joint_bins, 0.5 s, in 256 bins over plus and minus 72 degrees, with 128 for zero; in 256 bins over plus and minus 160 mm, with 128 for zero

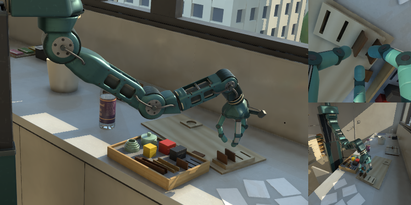R joints 4 49 63 13 -75 161, 683 -21 970, 0 -1 -100, -96 -27 0, 32, tips 0 -24 153, 21 12 152, -21 12 152. Torso joints 695. Base. Camera -145 -1353 1663, 34 87 -35, 94 -34 7

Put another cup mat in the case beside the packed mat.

128 125 123 128 135 126 41 128 131 128 126 127 128 130 127 128 128 128 128 128
